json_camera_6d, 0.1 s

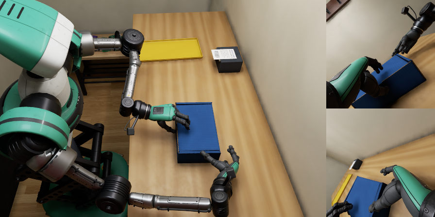R 197 157 940, -35 -55 76, 92 -6 39, 96, tips 15 -12 123, 24 106 124, 6 106 126, -10 40 66, -21 39 59. L 65 77 1006, 61 54 58, -78 33 52, 50, tips 15 -13 125, 24 -81 125, 6 -76 124, -10 -40 66, -21 -39 60. Base. Camera 1775, 0 -63 -78
{"right": {"position": [0.197, 0.157, 0.940], "rotation": [0.170, -0.836, -0.522, 0.920, -0.056, 0.388], "gripper": 0.096, "thumb": [0.015, -0.012, 0.123], "index": [0.024, 0.106, 0.124], "middle": [0.006, 0.106, 0.126], "ring": [-0.010, 0.040, 0.066], "little": [-0.021, 0.039, 0.059]}, "left": {"position": [0.065, 0.077, 1.006], "rotation": [-0.091, 0.774, -0.627, -0.785, 0.332, 0.523], "gripper": 0.050, "thumb": [0.015, -0.013, 0.125], "index": [0.024, -0.081, 0.125], "middle": [0.006, -0.076, 0.124], "ring": [-0.010, -0.040, 0.066], "little": [-0.021, -0.039, 0.060]}, "base": [0.000, 0.000, 0.000]}

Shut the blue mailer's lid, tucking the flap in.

{"right": {"position": [0.196, 0.156, 0.940], "rotation": [0.169, -0.836, -0.522, 0.920, -0.056, 0.388], "gripper": 0.096, "thumb": [0.015, -0.012, 0.123], "index": [0.024, 0.107, 0.124], "middle": [0.006, 0.106, 0.126], "ring": [-0.010, 0.040, 0.066], "little": [-0.022, 0.040, 0.059]}, "left": {"position": [0.058, 0.031, 1.002], "rotation": [-0.117, 0.770, -0.627, -0.761, 0.337, 0.555], "gripper": 0.039, "thumb": [0.015, -0.022, 0.124], "index": [0.024, -0.075, 0.125], "middle": [0.006, -0.074, 0.124], "ring": [-0.010, -0.040, 0.063], "little": [-0.021, -0.039, 0.058]}, "base": [0.000, 0.000, 0.000]}
